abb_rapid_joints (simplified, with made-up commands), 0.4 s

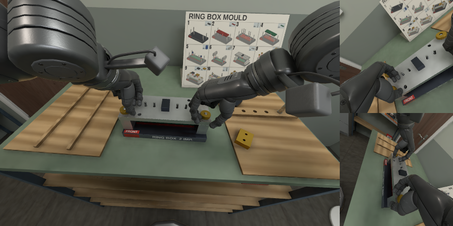R joints 141 57 -95 126 109 -63 17, 420 -120 98, 0 0 -100, 58 81 0, 23, tips 15 28 124, 24 66 125, 6 66 125, -10 41 66, -21 39 60. L joints 135 35 -88 119 83 -86 77, 482 68 98, 0 0 -100, -99 14 0, 24, tips 15 -28 124, 24 -67 126, 7 -66 126, -10 -40 66, -22 -39 60. Torso joints 112. Base. Head -4 30. Camera 226 -8 337, 69 -7 -73, -7 -100 2
T_ROB_R: MoveAbsJ [141.2,57.1,-95.2,125.9,108.9,-62.7,17.4], v10, fine, tool0;
T_ROB_R: g_MoveTo 23.5;
T_ROB_R: Set_thumb [15.3,27.7,124.4];
T_ROB_R: Set_index [23.5,66.0,125.2];
T_ROB_R: Set_middle [6.4,66.4,125.2];
T_ROB_R: Set_ring [-9.6,40.7,65.7];
T_ROB_R: Set_little [-21.4,39.4,59.6];
T_ROB_L: MoveAbsJ [134.5,35.4,-88.4,119.1,82.9,-85.7,77.4], v10, fine, tool0;
T_ROB_L: g_MoveTo 23.7;
T_ROB_L: Set_thumb [15.2,-27.8,124.1];
T_ROB_L: Set_index [23.7,-66.6,125.6];
T_ROB_L: Set_middle [6.6,-66.4,125.7];
T_ROB_L: Set_ring [-9.9,-40.2,65.8];
T_ROB_L: Set_little [-21.7,-39.5,59.7];
Set_torso [112.5];
Set_base [0.0,0.0,0.0];
Set_head [-4.5,30.1];

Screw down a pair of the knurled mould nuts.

T_ROB_R: MoveAbsJ [137.3,57.8,-95.0,117.4,109.9,-64.2,7.6], v150, fine, tool0;
T_ROB_R: g_MoveTo 23.2;
T_ROB_R: Set_thumb [15.3,27.8,124.5];
T_ROB_R: Set_index [24.0,66.2,125.3];
T_ROB_R: Set_middle [6.2,64.8,124.7];
T_ROB_R: Set_little [-20.8,39.4,59.1];
T_ROB_L: MoveAbsJ [133.6,44.6,-87.6,122.0,83.2,-85.3,71.1], v150, fine, tool0;
T_ROB_L: Set_thumb [14.9,-27.9,124.2];
T_ROB_L: Set_index [23.6,-66.2,124.7];
T_ROB_L: Set_middle [6.5,-66.0,125.5];
T_ROB_L: Set_ring [-10.0,-40.3,65.5];
T_ROB_L: Set_little [-21.5,-39.5,59.7];
Set_base [-0.1,-0.1,0.0];
Set_head [-4.4,30.1];
